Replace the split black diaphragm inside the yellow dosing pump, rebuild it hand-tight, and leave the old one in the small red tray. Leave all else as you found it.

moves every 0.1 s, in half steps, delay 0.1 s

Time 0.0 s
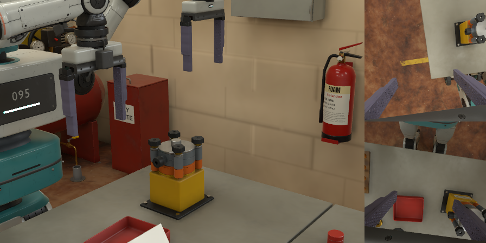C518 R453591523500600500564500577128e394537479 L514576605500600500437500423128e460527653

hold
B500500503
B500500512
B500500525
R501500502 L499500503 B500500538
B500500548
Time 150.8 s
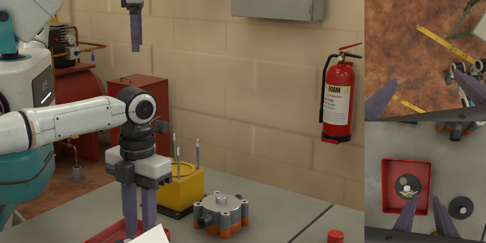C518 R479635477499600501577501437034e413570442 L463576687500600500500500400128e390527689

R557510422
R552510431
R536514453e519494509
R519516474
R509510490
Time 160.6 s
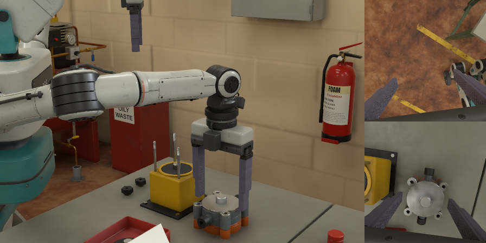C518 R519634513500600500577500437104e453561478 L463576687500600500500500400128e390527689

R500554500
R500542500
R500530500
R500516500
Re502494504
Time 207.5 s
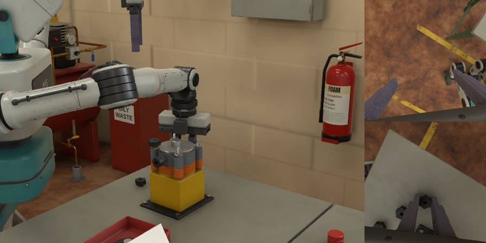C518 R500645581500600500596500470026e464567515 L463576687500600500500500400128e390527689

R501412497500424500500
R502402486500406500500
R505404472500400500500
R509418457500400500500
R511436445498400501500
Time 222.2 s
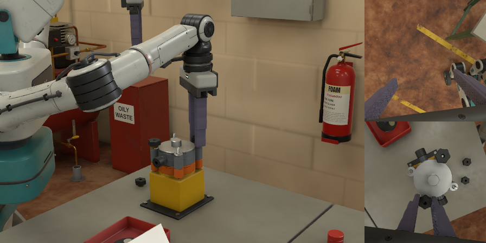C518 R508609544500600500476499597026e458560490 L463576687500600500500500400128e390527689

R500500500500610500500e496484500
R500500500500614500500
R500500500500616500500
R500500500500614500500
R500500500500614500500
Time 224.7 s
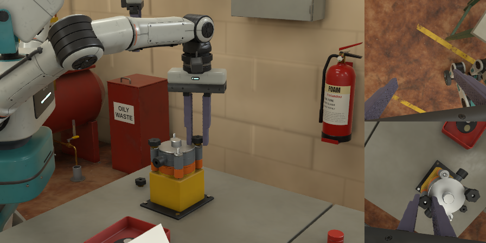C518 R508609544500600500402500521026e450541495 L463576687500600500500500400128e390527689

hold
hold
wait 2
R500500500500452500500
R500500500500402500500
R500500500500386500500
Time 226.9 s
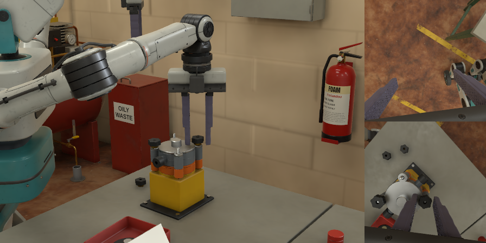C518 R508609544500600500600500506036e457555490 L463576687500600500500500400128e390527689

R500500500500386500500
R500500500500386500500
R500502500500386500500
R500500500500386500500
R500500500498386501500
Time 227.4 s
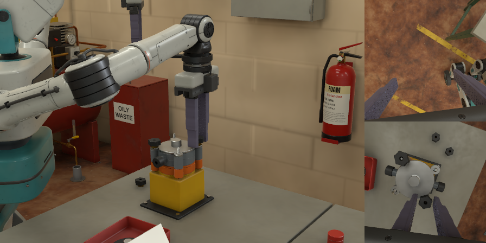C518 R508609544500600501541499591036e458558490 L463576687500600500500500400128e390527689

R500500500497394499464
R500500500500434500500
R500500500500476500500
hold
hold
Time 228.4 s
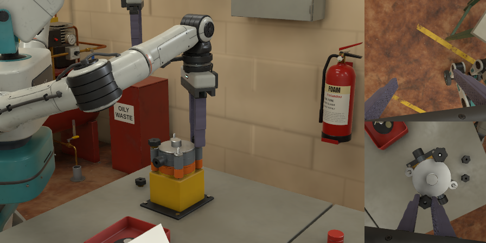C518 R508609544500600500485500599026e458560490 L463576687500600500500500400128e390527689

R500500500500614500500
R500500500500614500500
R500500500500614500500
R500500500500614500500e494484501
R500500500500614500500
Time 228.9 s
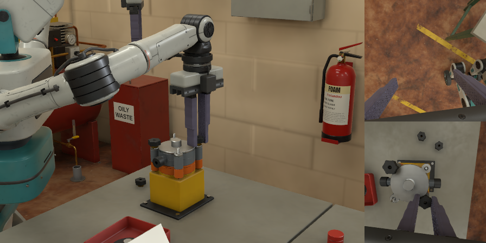C518 R508609544500600500579500561026e457557490 L463576687500600500500500400128e390527689

R500500500500616500500
R500500500500616500500
R500500500500614500500
R500500500500614500500e492482501
R500500500500614500500
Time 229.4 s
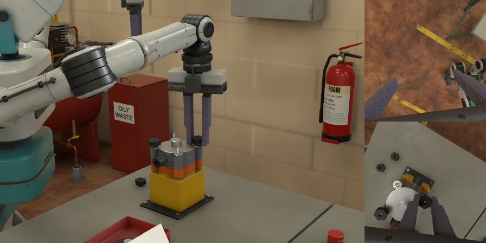C518 R508609544500600500590500457026e456554491 L463576687500600500500500400128e390527689

R500500500500614500500
R500500500500614500500
R500500500500614500500
R500500500500616500500
R500500500500616500500e491482504
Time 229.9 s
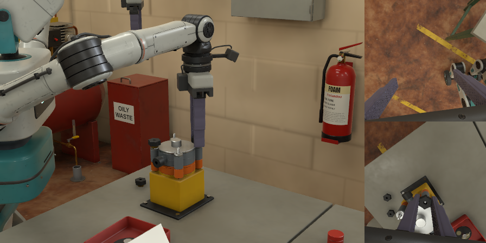C518 R508609544500600500504500400026e454550492 L463576687500600500500500400128e390527689

R500500500500614500500
R500500500500614500500
R500500500500614500500
R500500500500614500500e489478509
R500500500500614500500
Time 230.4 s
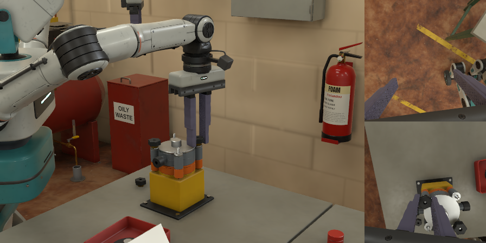C518 R508609544500600500413500450026e453545493 L463576687500600500500500400128e390527689

R500500500500606500510
R500500500500566500500
R500500500500524500500
hold
hold
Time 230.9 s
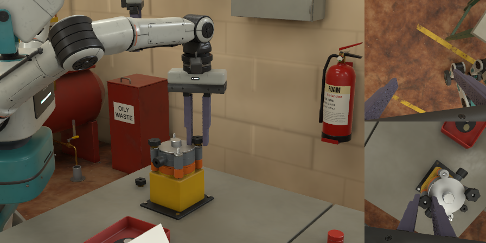C518 R508609544500600500402500521034e451541495 L463576687500600500500500400128e390527689

hold
hold
hold
R500502500500452500500
R500502500500402500500
R499500498500386500500
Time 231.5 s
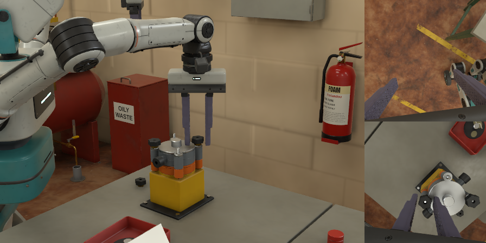C518 R508610544500600500400500496036e451542495 L463576687500600500500500400128e390527689

R501498497500386500500
R500500500500386500500e507512495
R501502502500386500500
R500500500499386498500
R499500498500386500500
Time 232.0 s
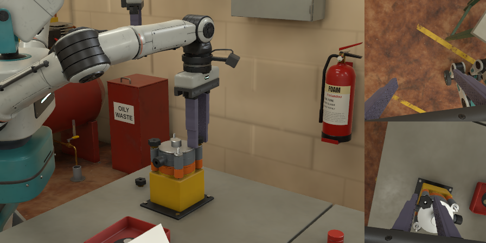C518 R508610544500600500457500410036e453547493 L463576687500600500500500400128e390527689

R500500500500386500500
R500500500500386500500
R500500500500386500500
R500500500500386500500e504510498
R501500502500386500500
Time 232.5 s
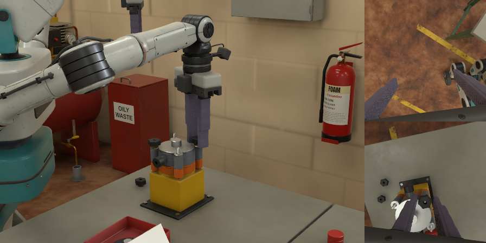C518 R508610544500600500560500420036e455552491 L463576687500600500500500400128e390527689

R500500500500386500500
R500500500500386500500
R500500500500384500500
R500500500500384500500
R500500500500386500500e502506499
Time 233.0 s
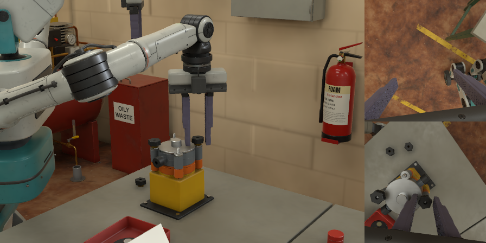C518 R508609544500600500599500517036e457556490 L463576687500600500500500400128e390527689

R500500500500386500500
R500500500500386500500
R500502500500386500500
R500500500500386500500
R500500500498386501500
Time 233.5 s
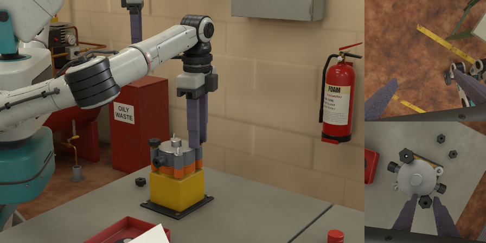C518 R508610544500600501531499595036e458559490 L463576687500600500500500400128e390527689

R500500500497394499464
R500500500500434500500
R500500500500476500500
R500500500
hold
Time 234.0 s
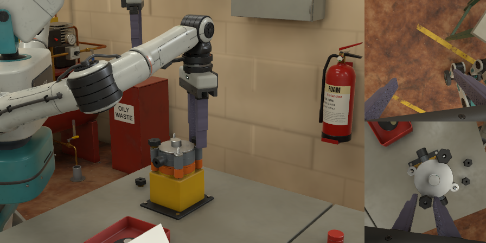C518 R508610544500600500469500595028e459561490 L463576687500600500500500400128e390527689

hold
R500500500500510500500
R500500500500550500500e496488500
R500500500500590500500
R500500500500610500500
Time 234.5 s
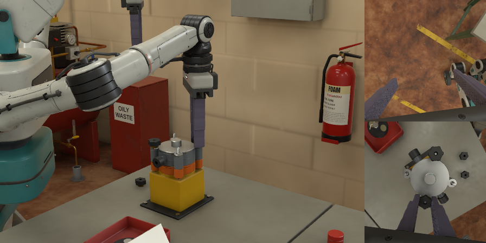C518 R508610544500600500494500600026e458560490 L463576687500600500500500400128e390527689

R500500500500614500500
R500500500500614500500
R500500500500614500500
R500500500500614500500e493484499
R500500500500612500500
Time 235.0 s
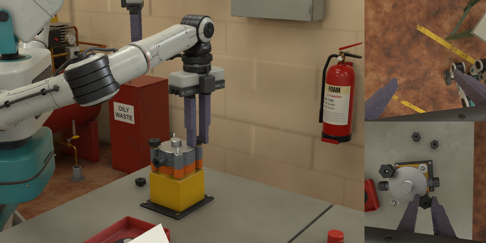C518 R508610544500600500585500552026e457557490 L463576687500600500500500400128e390527689

R500500500500614500500
R500500500500614500500
R500500500500614500500
R500500500500614500500
R500500500500614500500e492482501
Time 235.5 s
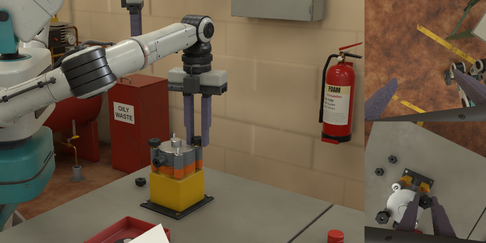C518 R508610544500600500586500449026e456554491 L463576687500600500500500400128e390527689

R500500500500614500500
R500500500500614500500
R500500500500614500500
R500500500500614500500
R500500500500614500500e492480506
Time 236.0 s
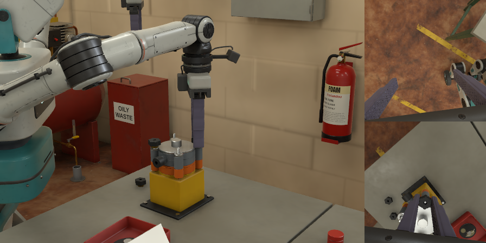C518 R508610544500600500496500400026e455550491 L463576687500600500500500400128e390527689

R500500500500614500500
R500500500500614500500
R500500500500616500500
R500500500500612500500
R500500500500592500500
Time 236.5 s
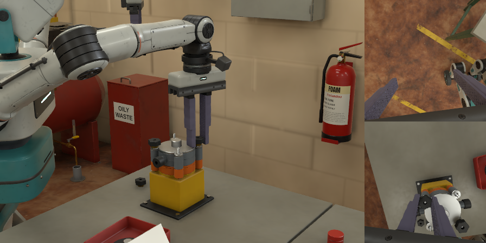C518 R508610544500600500410500456026e453545493 L463576687500600500500500400128e390527689

R500500500500566500500e492484508
R500500500500536500500
R500500500500516500500
hold
hold
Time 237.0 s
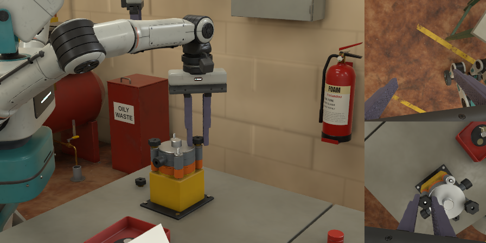C518 R508610544500600500400500493026e451543494 L463576687500600500500500400128e390527689

R500500500500504500516
hold
hold
hold
hold
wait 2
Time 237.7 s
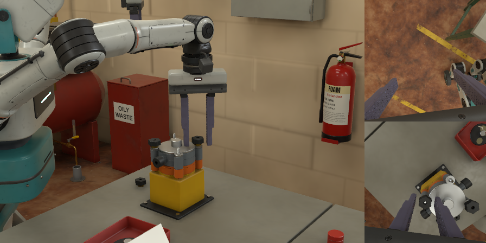C518 R508610544500600500400500495042e451542494 L463576687500600500500500400128e390527689

hold
R500486500
R500470500500496500500
R496452502500476500500
R492444506500454500500
R482460513500436500500
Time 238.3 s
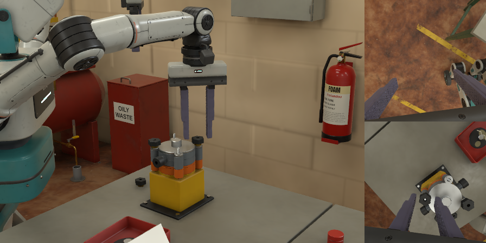C518 R508604544500600500401500487042e451541495 L463576687500600500500500400128e390527689

R470484520500422500500
R458506529500412500500
R446520537500404500500
R438530543500400500500
R436532544500400500500e504510494
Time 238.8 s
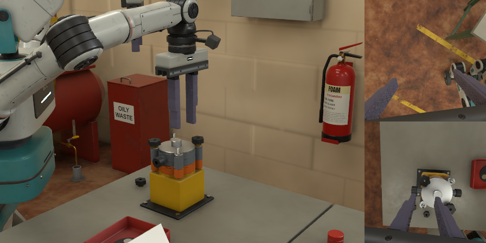C518 R498600551500600500437500422042e450541493 L463576687500600500500500400128e390527689

R436532544500400500500
R436532544500398500500
R445534538501398502500
R453538532501400502500
R459544527501404502500
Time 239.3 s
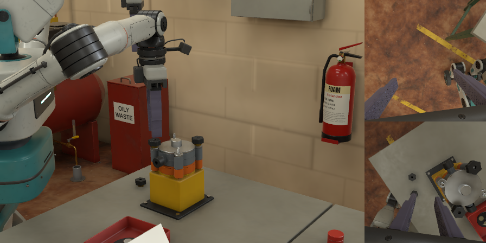C518 R481609562501600500529500404042e453546493 L463576687500600500500500400128e390527689

R465552524500406500500e518530507
R471564519500402500500e519536509
R478576514500400500500e522548505
R489582509501400502500e523558503
R497580503500404500500e519552503
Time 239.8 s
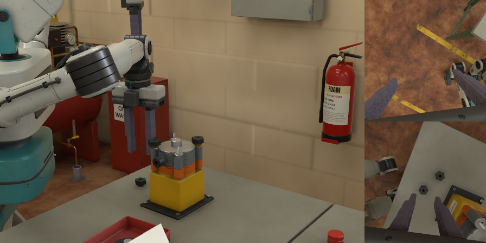C518 R472626568501600500594499467042e458556494 L463576687500600500500500400128e390527689

R498562501500426500500
R500540500500450500500
R500520500500474500500
hold
hold
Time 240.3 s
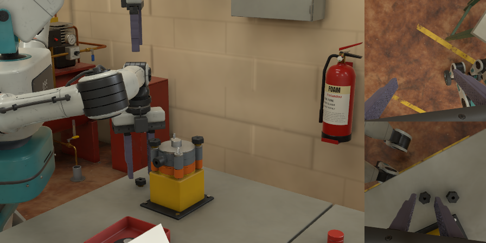C518 R471640569500600500596500527042e462566495 L463576687500600500500500400128e390527689

hold
R499510498500504500500
R499522498500508500500
R499528498500510500500
R500524500500508500500
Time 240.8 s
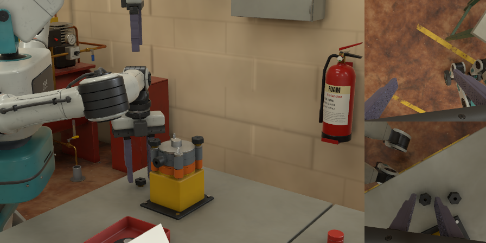C518 R471643569500600500597500523042e462567495 L463576687500600500500500400128e390527689

R500514500500506500500
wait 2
R500500500500500500460
R500500500500500500460
R500500500500500500460
hold
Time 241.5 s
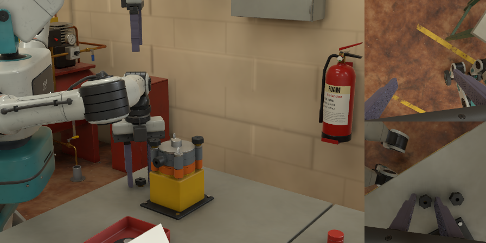C518 R471646569500600500598500520042e462568495 L463576687500600500500500400128e390527689

R500500500500500500460
hold
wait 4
R500484500500496500500
R500462500500488500500
R500432500500470500500
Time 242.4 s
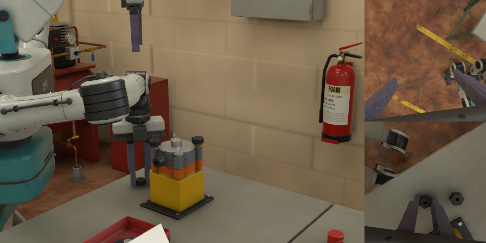C518 R471645569500600500598500521026e462568495 L463576687500600500500500400128e390527689

R500408500500452500500
R501394497500442500500
R504394494498440501500
R514400478498434501500
R526408460500430500500
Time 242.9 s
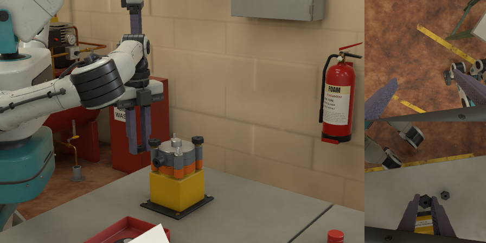C518 R472620568500600500580500561026e459559494 L463576687500600500500500400128e390527689

R540428438500430500500e482486464
R551450423498430501500e474480457
R556466414498432501500e471478454
R557474411499436498500e472484456
R556480414499440498500e472484462
